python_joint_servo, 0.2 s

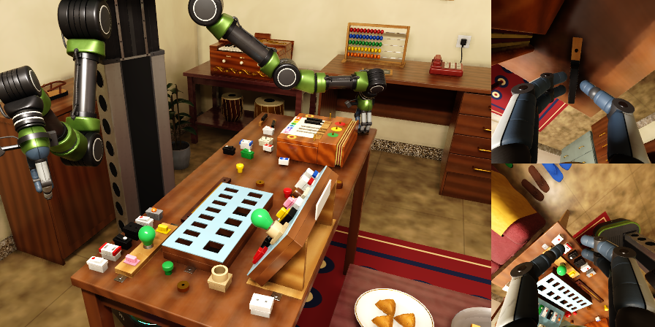R joints 47 21 124 24 -109 159, 423 -519 1017, -1 0 -100, -99 17 1, 24, tips 0 -21 145, 12 20 147, -12 20 147. L joints 47 45 47 -40 -98 -84, 450 726 830, -1 0 -100, -84 54 1, 20, tips 0 19 145, 12 -18 146, -12 -18 147. Torso joints 579. Base. Camera 1355 -752 1511, -66 60 -45, 67 74 0
right.servo_j([0.812, 0.359, 2.168, 0.416, -1.909, 2.768])
right.gripper.move(0.024)
right.move_thumb(0.000, -0.021, 0.145)
right.move_index(0.012, 0.020, 0.147)
right.move_middle(-0.012, 0.020, 0.147)
left.servo_j([0.828, 0.779, 0.823, -0.697, -1.708, -1.459])
left.gripper.move(0.020)
left.move_thumb(0.000, 0.019, 0.145)
left.move_index(0.012, -0.018, 0.146)
left.move_middle(-0.012, -0.018, 0.147)
torso.move(0.579)
base.move(0.000, 0.000, 0.000)

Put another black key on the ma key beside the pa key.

left.gripper.move(0.013)
left.move_thumb(0.000, 0.015, 0.145)
left.move_index(0.012, -0.014, 0.146)
left.move_middle(-0.012, -0.013, 0.147)
